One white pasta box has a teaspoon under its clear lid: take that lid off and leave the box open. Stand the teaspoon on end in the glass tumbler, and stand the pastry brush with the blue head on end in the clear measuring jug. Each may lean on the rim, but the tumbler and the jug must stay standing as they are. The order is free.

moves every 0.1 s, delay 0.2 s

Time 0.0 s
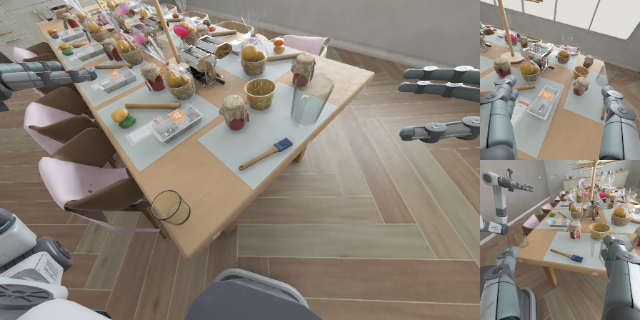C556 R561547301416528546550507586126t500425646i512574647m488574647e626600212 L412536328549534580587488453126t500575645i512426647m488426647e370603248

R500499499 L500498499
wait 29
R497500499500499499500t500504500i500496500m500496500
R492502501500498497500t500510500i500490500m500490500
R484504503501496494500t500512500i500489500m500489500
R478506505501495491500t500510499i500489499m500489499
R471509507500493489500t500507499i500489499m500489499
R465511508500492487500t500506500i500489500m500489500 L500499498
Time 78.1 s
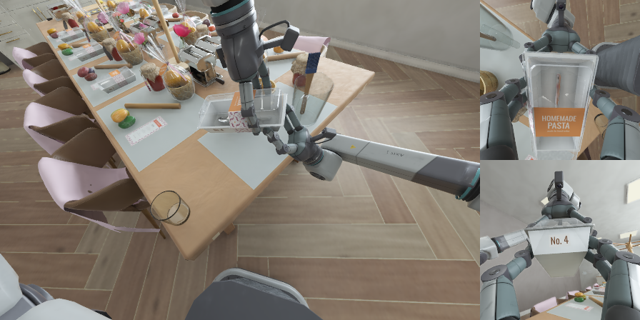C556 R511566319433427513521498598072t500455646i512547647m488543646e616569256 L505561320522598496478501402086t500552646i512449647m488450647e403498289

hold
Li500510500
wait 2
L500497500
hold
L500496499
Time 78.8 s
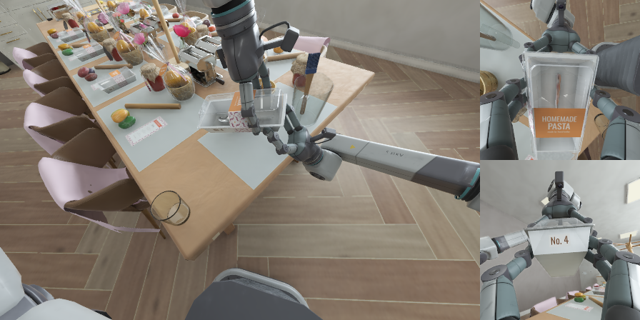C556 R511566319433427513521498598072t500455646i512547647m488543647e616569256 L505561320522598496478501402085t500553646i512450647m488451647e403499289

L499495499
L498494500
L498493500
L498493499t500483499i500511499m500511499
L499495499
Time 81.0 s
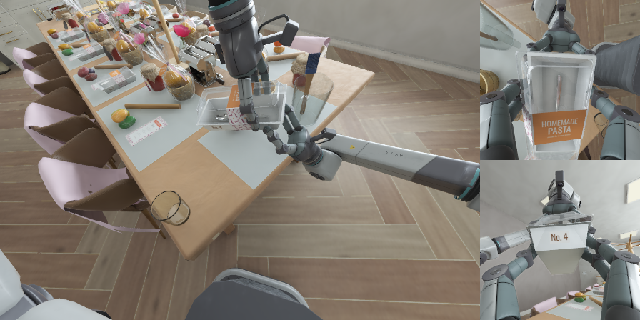C556 R511566319433427513521498598067t500458645i512544647m488540647e616569256 L504559320522597496478501402079t500550646i512453647m488454647e403499289

Rt500511499
Ri500491499
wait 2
Rt500510499m500490499
Rt500512498i500489499m500488498 Lt500492500i500504500m500504500
Rt500518497i500486499m500484498 Lt500497500i500501500m500501500
Ri500485499 Lt500501500i500499500m500499500
Rt500519497m500483498 Lt500501500i500499500m500499500
Lt500502500i500498500m500498500
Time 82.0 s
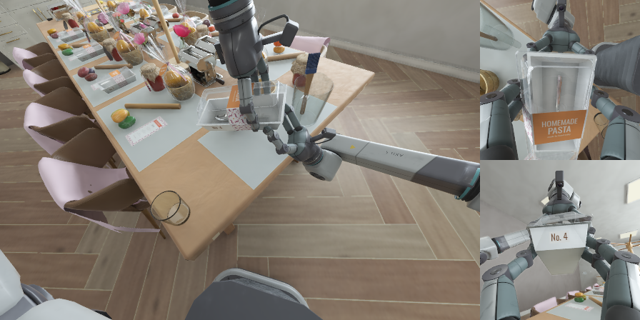C556 R511566319433427513521498598066t500458645i512543647m488540647e616569256 L504559320522597496478501402081t500551646i512452647m488453647e403499289

Lt500502500i500497500m500497500
Lt500505500i500494500m500494500
Lt500510500i500489500m500489500
Lt500508500
Lt500504500
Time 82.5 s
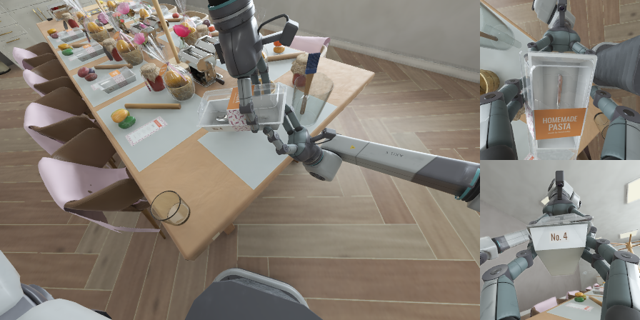C556 R511566319433427513521498598066t500458645i512543647m488539647e616569256 L504559320522597497478501402094t500557646i512446647m488446647e402499289

hold
hold
hold
hold
hold
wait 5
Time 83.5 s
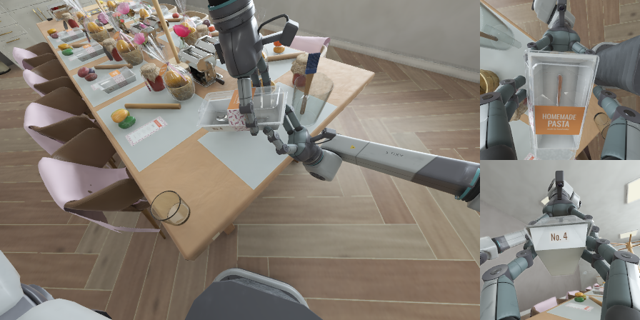C556 R511566319433427513521498598066t500458645i512543647m488539647e616569256 L504559320522598497478501402104t500561646i512440647m488441647e403499289

hold
L499499499
L498499499
L494498500500500499500
L491498500501500498500
L488498500501500497500
L487498500501499497500
L487498501501499497500
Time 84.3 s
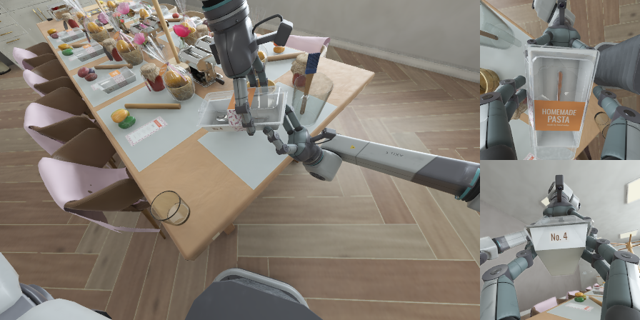C556 R511566319433427513521498598066t500458645i512543647m488539647e616569256 L501559321524597497478503402104t500561646i512440647m488441647e398500288

L488498501502500498500
L491498500501500499500
L494498500500500499500
hold
hold
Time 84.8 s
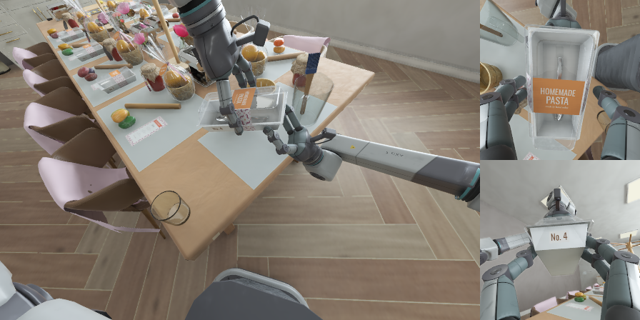C556 R511566319433427513521498598066t500458645i512543647m488539647e617569256 L496559322528596499479505402104t500561646i512440647m488441647e392503285

hold
hold
hold
hold
hold
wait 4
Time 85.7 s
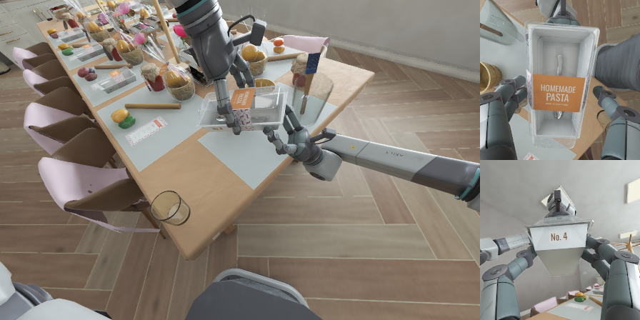C556 R511566319433427513521498598066t500458645i512543647m488539647e616569256 L495559322528596499479505402104t500561646i512440647m488441647e391503285

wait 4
Lt500498500i500501500m500501500
Lt500492500i500506500m500507500
Lt500488500i500512500m500512500
Lt500499500i500501500m500501500
Lt500498500i500501500m500502500
Lt500494501i500502501m500504501
